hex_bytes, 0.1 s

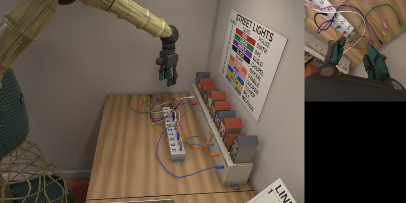R 86 525 995, 2 100 3, -52 -1 85, 60. Base. Camera 718, 1 55 83, 100 -1 0

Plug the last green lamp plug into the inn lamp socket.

8AF9607FE7F87F766E77C800800800
